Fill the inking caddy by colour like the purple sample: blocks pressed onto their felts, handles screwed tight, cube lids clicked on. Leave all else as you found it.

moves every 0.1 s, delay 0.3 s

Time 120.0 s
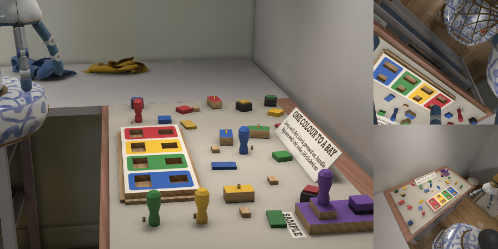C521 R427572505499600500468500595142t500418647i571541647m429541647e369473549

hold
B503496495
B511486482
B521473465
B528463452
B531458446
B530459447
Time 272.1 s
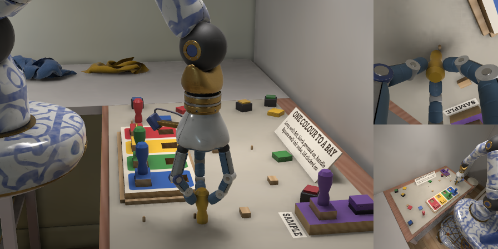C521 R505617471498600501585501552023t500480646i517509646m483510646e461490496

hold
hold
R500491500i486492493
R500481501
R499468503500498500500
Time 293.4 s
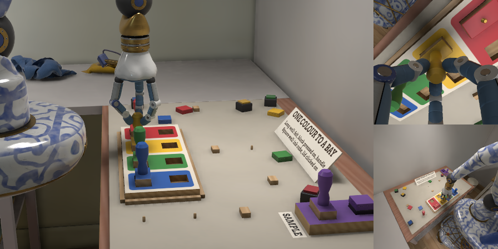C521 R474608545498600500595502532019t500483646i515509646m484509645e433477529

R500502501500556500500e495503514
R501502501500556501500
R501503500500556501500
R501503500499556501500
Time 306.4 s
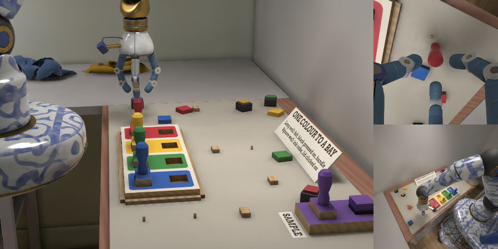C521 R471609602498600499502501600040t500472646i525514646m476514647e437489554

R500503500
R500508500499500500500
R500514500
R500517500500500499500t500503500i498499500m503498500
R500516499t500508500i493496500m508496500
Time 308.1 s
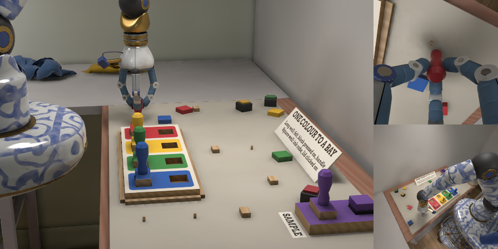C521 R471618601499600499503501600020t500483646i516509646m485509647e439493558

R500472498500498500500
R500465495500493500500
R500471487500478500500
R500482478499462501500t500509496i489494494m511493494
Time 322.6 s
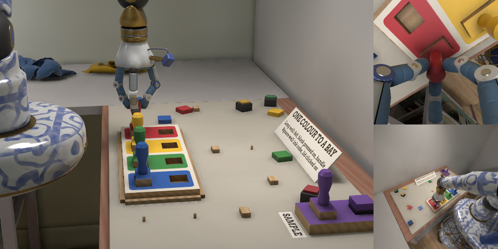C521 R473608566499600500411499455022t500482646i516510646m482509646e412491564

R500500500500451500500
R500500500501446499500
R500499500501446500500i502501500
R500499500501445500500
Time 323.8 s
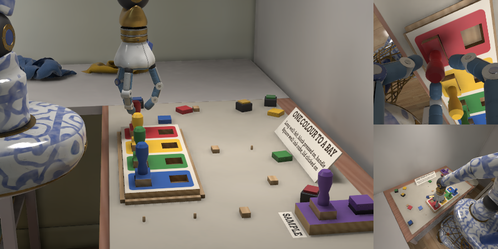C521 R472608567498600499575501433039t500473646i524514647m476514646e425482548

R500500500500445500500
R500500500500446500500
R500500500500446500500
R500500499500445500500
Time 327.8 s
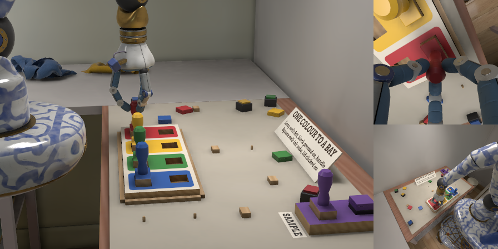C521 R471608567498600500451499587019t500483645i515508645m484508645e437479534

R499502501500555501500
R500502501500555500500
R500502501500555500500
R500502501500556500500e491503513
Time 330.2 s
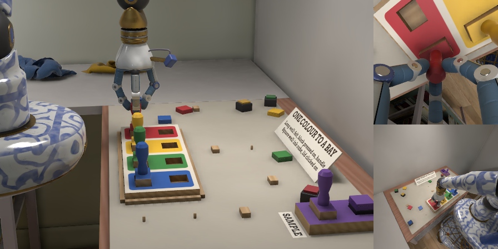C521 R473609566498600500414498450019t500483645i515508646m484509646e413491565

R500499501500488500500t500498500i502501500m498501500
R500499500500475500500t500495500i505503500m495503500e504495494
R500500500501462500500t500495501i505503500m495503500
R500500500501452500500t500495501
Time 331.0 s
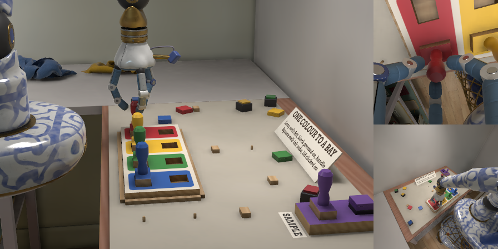C521 R472608566498600500445499416034t500475646i522512646m478512646e415488560

R500500500500447499500
R500500500500447500500e509495489
R500500500501447500500
R499500500501446500500
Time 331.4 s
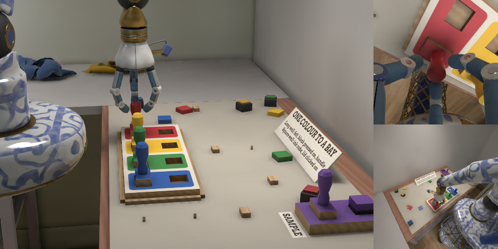C521 R472608567498600499521500402038t500473647i523513647m477513646e421484553

R499499500500446500500
R500499500500447500500
R500500500501447500500
R500500499501447500500t500502500i497498499m502499500
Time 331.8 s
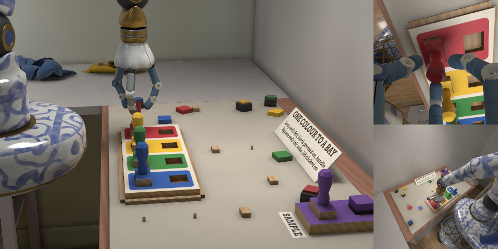C521 R472608567498600500584501446038t500473646i523513647m477514646e425482548

R500500499500447499500t500508500i492496499m507496500
R500500500500449499500t500511500i489494500m510494500
R500500500500457500500t500508500i493496500m507496500
R500500500500467500500t500503499i495497498m505497498
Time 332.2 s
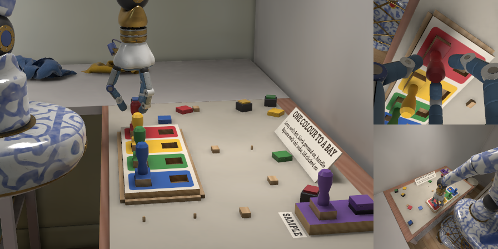C521 R472608567498600500597502522037t500473646i523513647m477513646e429480543

R499500500500482500500t500506497i492495495m509495495
Rt500510494i487492492m513493492
Rt500510495i488493493m512493493
hold
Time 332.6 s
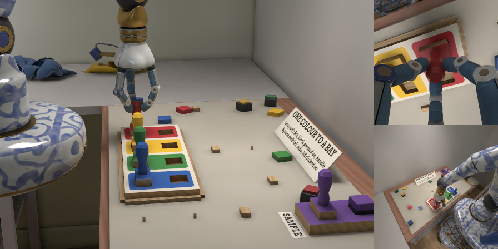C521 R472608567498600500565501576021t500481647i516509647m483510647e432479540

Ri489494494
R500502500
R500504500500502500500
R500503500500509500500e498502507
R500503500500519500500
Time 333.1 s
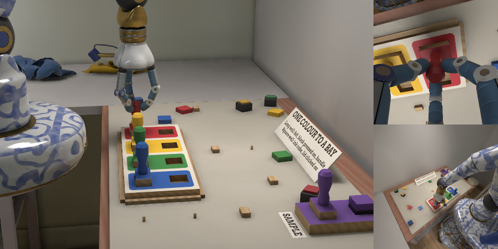C521 R471608567498600500561501579019t500482646i515508646m484509646e432479539

R500503500500530501500
R500502500500538501500
R500502501500541500500
R500502501499542500500
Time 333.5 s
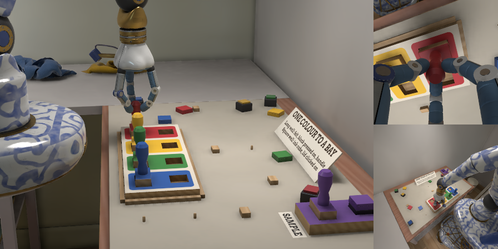C521 R472609567499600500571501570019t500482645i515508645m484509645e431480541

R500502500500542501500
R501502500500542500500
R501502500500539500500e492504511
R500502501500535500500
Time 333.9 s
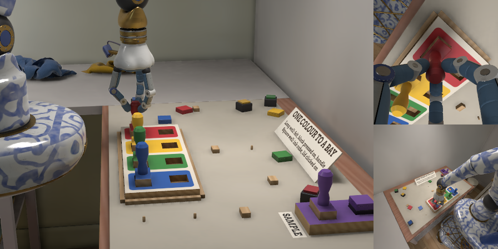C521 R472609567498600499598502520019t500482645i515508645m485509645e429481544

R500502500500533500500
R500502500499533501500
R500502500499533501500
R501502500500533500500
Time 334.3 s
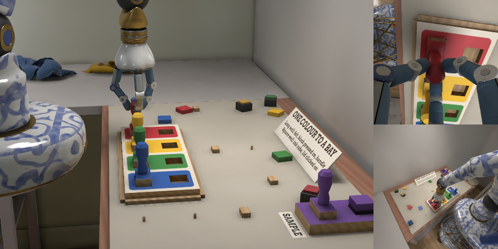C521 R472609567498600500594501465019t500482645i515508645m484509645e426482547

R500502500500532500500m510492495
R500502500500533500500
R500502500500533500500
R500502500500533500500e492506512
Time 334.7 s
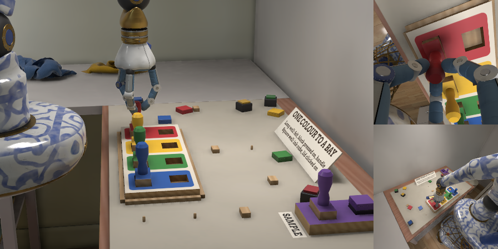C521 R472609567498600500567501426019t500482645i515508645m485509645e424483550

R501502500499533501500
R501502500499531501500i487497495m509490495
R500500500500497500500
Ri486500495m507488495
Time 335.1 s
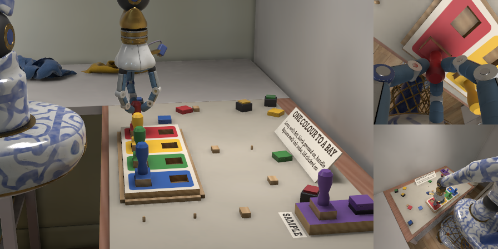C521 R472609567498600500526500403019t500482645i516507645m485510645e421484554

hold
hold
hold
R501502500
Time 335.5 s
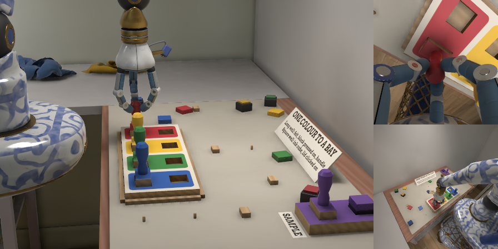C521 R472609567498600500517500401019t500482646i515507645m485510645e420485555

R500504500500502500500t500512494i484496492m513486491
R500504500500506500500t500513494i483496492m514485491
R500504500500510500500
R500503500500512500500m513485491
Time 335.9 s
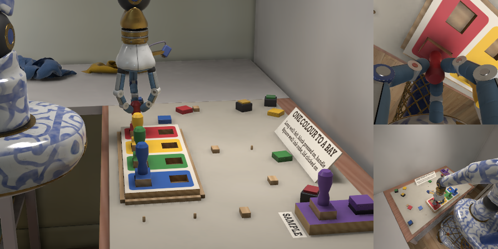C521 R473609567498600500517500401019t500482645i515507645m485510645e420485555

R500503500500512500500
R500500500500499500500i481498492m512483491
R501500500500494500500
hold
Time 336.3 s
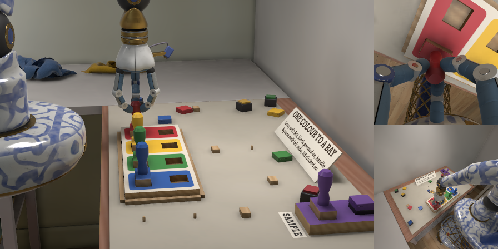C521 R472609567498600500504500400018t500483645i515506645m486511645e420485556

hold
hold
R500502500500503500500i481499491m511482491
R501504499500506500500
R501504499500507500500
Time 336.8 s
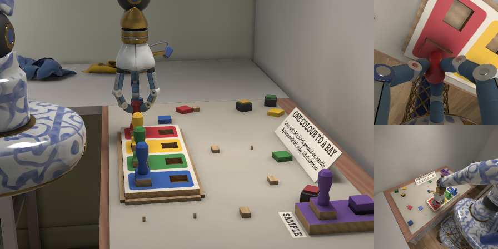C521 R473609567498600500508500400018t500482645i515506645m485510645e420485555

R501504499500506500500i481500492
R500500500500499500500
hold
Rt500514493i480501492m511481490
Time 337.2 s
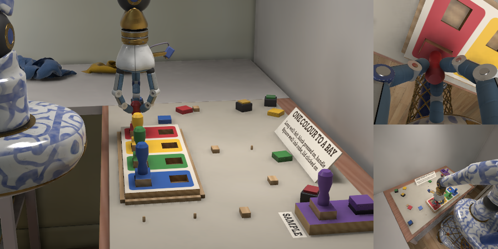C521 R473609567498600500503500400018t500482645i515506645m485510645e420485556

hold
hold
R501502499500495500500
R501504499500491500500t500511495i487498494m511488493
R501503499500493500500t500504498i495500498m503495498
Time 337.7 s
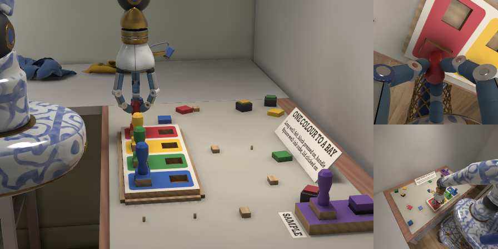C521 R473609567498600500505500400019t500482646i515506645m485510645e420485555

R500502500t500499500i501500500m500501500
R500501500t500499500i502501500m499501500
R500500500t500498500i502501500m499501500
Rt500498500i502501500m498501500
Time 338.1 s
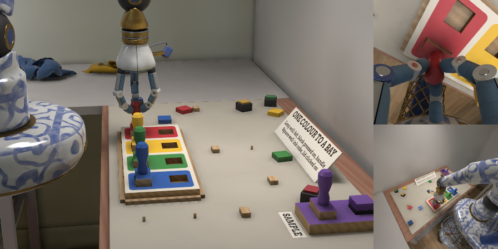C521 R473609566498600500514500401019t500482646i514506645m484510645e421485555

Rt500494500i506504501m495503500
Rt500494500i507505501m494503501
Rt500495501i506505501m495502501
R500498499
R500492499
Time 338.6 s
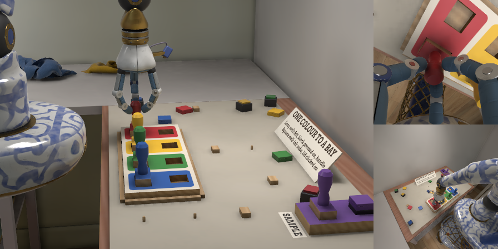C521 R473609566498600500514500401027t500478646i518508645m481512645e421485555

R501485501i501501500
R505479510
R510479521500501500500t500497500i502502501m497501501
R517489534500503500500t500493500i505504501m494503501
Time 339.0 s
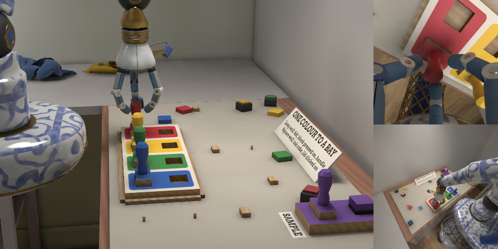C521 R473608566498600500514500401038t500473647i524513646m477514646e420484554

R522502544500503500500m494503500
R524510548500503500500
R523514548500503500500
R523516547500503500500
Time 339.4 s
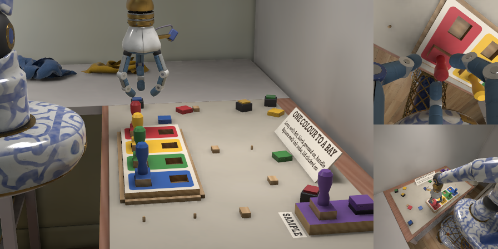C521 R477600575498600500512500401043t500470647i526515647m474515647e419485555

R523519547501503499500
R523521546501503499500e517539527
R522521544501503499500e518540524
R520522540501503500500e519539519
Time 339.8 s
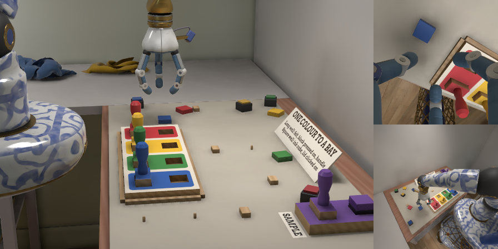C521 R487606595497600499508499400052t500466647i529517647m471517646e425498570

R517522535
R512519524501501499500
R507514513501501499500
R503507505
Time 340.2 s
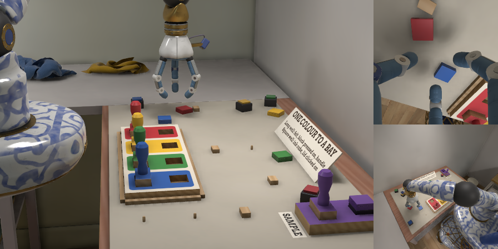C521 R497615613497600498503499400052t500466647i529517647m470517646e433515580

hold
R500501500
hold
hold
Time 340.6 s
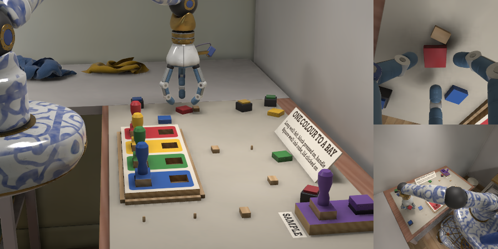C521 R501621620497600499502499400052t500466647i529517647m470517646e438524583

R500502499
R500505499
R501510500501500500500
R501513500t500503500i498499500m502499500
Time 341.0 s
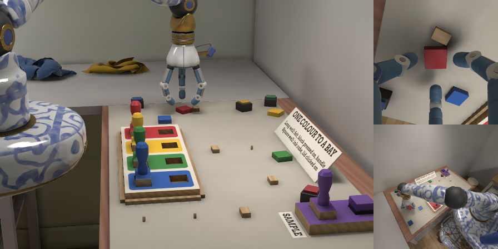C521 R501622620498600499501499400052t500466647i529517647m470517646e438524583

R500512500t500503499i496497498m503498499
R500509500t500508498i490494497m509495498
R500505500t500502500i498499500m501499500
Rt500505499i495497499m505497499
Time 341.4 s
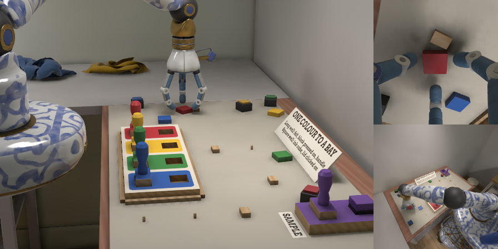C521 R501626620498600500501500400051t500466647i529517647m471517646e439526583

Rt500497501i505503501m497502501
Ri504502501
Rt500498501i502501501m500500501
Ri501501501m507496501
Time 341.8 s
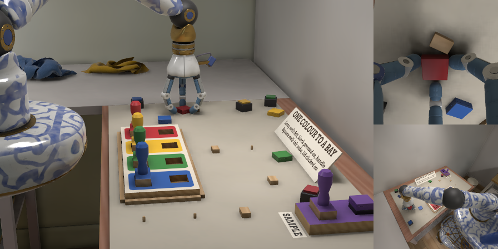C521 R501628620498600500501500400039t500472646i523513646m476514645e439527583

Rt500502500i499499500m502499500
Rt500508498i491495497m508495497
Rt500514495i484491493m513492493
Rt500514495i483490493m515492493
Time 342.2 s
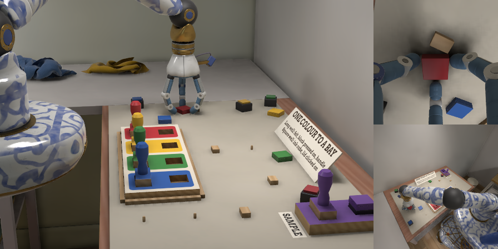C521 R501628620498600500501500400042t500469647i525515646m476514647e439527583

Rm511494495
Rt500508498i492492497m505498499
Ri493491497m504498499
hold
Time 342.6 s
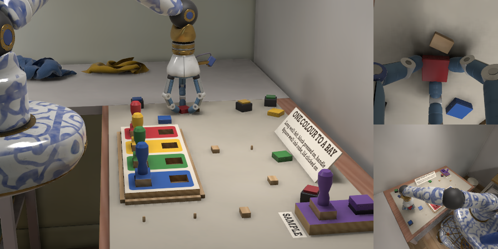C521 R501628620498600500501500400030t500474646i520514645m483510644e439527583

Rm505497498
R500499500
R501493498500499500500
R503487494500497500500
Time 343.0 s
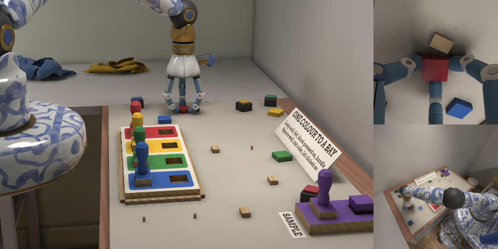C521 R501628620498600500501500400031t500474646i521514646m482510645e439527583

R509485481500492500500i492490496m505498498
R515485467500486500500
R520487456500481500500
R522489450501478500500t500510496i490489494m506496497
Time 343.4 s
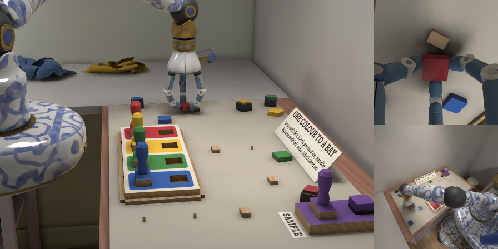C521 R502625618498600500505500400031t500474646i521513646m482510644e439525583

R523492448500477500500t500512495i488488493m507495496e518481479
R524493447500477500500t500513495i486488493m508495496e520485479
R524494448500477501500
R524494448500477500500i487487493
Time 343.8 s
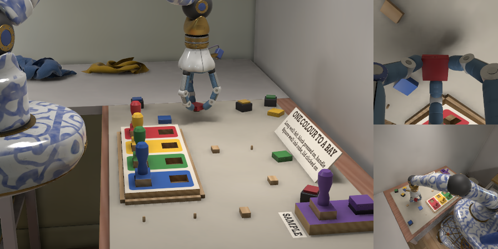C521 R510619599498600501533502406031t500474646i521513646m483510644e444515575

R524495447500476500500
R523495448500476500500
R524496447500477500500
R524496447500477500500
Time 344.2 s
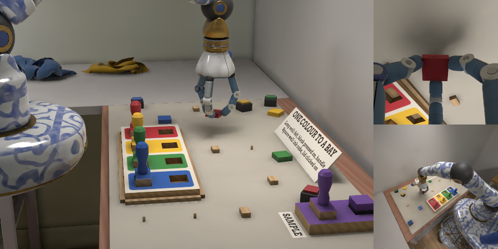C521 R519617577497600502563503422030t500474646i521513646m484510644e453508565

R524497448500477500500
R524497447500476500500e521501472
R523497447501476500500e521503471
R523497448501477500500e521504470
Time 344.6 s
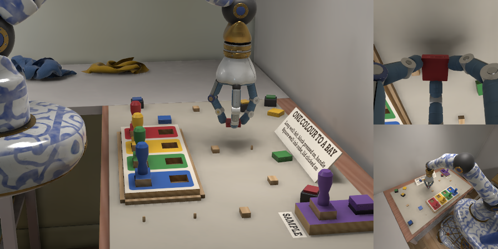C521 R529615554496600502586504448030t500474646i521512646m484510644e462505552

R524498447500477500500i487486492m506495497e521506468
R524499447500477500500e520509467
R523499448501477500500e519511467
R523499448501476500500e518513466
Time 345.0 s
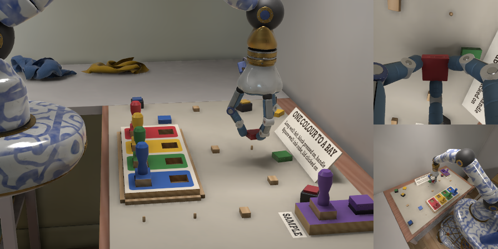C521 R538614532495600503598505481030t500474646i521512646m484510644e471506539

R522500448501477500500e518516465
R523501448501477499500e517520465
R522502452501478499500
R519503458500481500500
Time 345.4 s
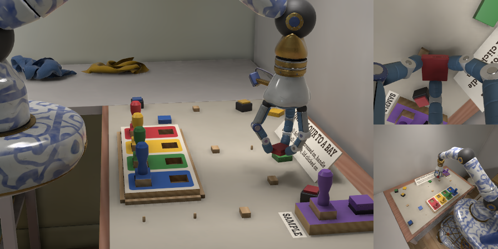C521 R548614510494600503599505515030t500474646i521512646m483509644e480511525

R513504470500487500500m506496498
R508506481500492499500t500511496i489487494m503498500
R504504492500496499500t500510496i491488494m501499500
Ri492489495m500499500
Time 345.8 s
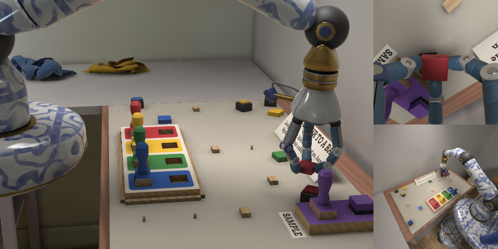C521 R556615490493600504590504543030t500474646i521512646m483509644e486521510

Rm501499499
hold
hold
hold
